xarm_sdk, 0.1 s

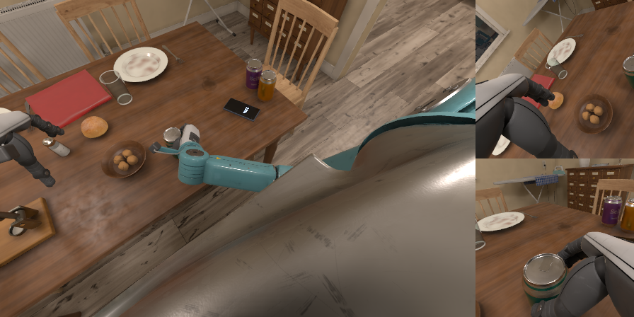R 506 -94 101, 61 35 -71, 50 -86 0, 59, tips 15 10 124, 21 84 126, 4 84 125. L 480 140 298, 0 0 -100, -94 34 0, 96, tips 15 12 123, 21 -106 124, 4 -106 125. Camera 103 -39 646, 37 -28 -88, -60 -80 0
right.set_servo_cartesian([505.9, -94.4, 101.2, 180.0, -44.8, 30.3])
right.set_gripper_position(520)
right.move_thumb(14.7, 10.3, 124.3)
right.move_index(20.7, 84.2, 125.6)
right.move_middle(3.9, 83.6, 125.2)
left.set_servo_cartesian([480.4, 139.8, 297.7, 179.8, 0.0, -109.9])
left.set_gripper_position(850)
left.move_thumb(15.2, 12.0, 123.1)
left.move_index(21.2, -105.6, 124.2)
left.move_middle(4.1, -106.2, 125.3)

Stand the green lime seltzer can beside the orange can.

right.set_servo_cartesian([503.8, -115.2, 134.9, 180.2, -45.2, 29.6])
right.set_gripper_position(387)
right.move_thumb(18.0, 46.8, 115.5)
right.move_index(20.2, 59.4, 121.7)
right.move_middle(4.4, 71.0, 122.5)
left.set_servo_cartesian([480.0, 139.9, 298.0, 179.8, 0.0, -109.9])
